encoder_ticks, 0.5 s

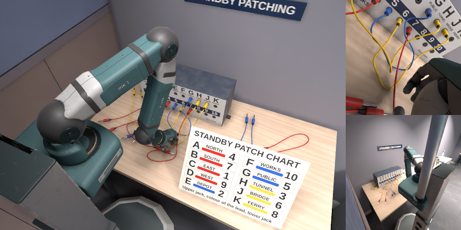R joints 26 69 135 -63 -8, 363 -139 56, -1 -9 -100, 94 -34 2, 15, tips 17 26 106, 17 68 108, 6 43 74. Torso joints 792. Base. Camera -149 -433 963, 58 30 -76, 42 -91 -5
2347,2839,3587,1330,1953,15,17,26,106,17,68,108,6,43,74,792,0,0,2048

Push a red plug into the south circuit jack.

2348,2906,3586,1239,1837,15,17,26,106,17,68,108,6,43,75,792,0,0,2048
